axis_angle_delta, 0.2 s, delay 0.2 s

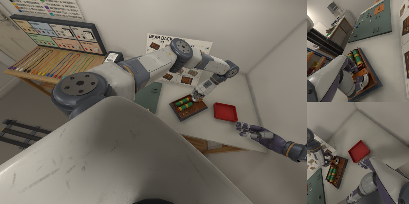R 488 -140 146, -35 84 -41, 80 4 -61, 96, tips 15 -12 123, 21 106 124, 4 106 125, -13 107 122, -28 104 102. L 559 132 62, 0 0 -100, 96 -28 0, 4, tips 18 -32 107, 18 -59 108, 7 -45 62, -10 -42 56, -22 -42 51. Base. Head 47 60. Camera 95 49 633, 33 36 -87, 74 -68 0

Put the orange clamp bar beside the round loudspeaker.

right thumb: 0.0 0.0 0.0; index: 0.0 0.0 0.0; ring: 0.0 0.0 0.0; little: 0.0 0.0 0.0
left position: 0.1 0.2 -0.6; rotation: 0.82 -0.51 -0.25 2.9; gripper: 0.0; thumb: 0.0 -0.7 -0.4; index: 0.1 0.8 -0.4; middle: 0.0 0.0 0.0; ring: 0.0 0.1 0.1; little: 0.0 0.0 0.0
base: 0.0 0.0 0.0
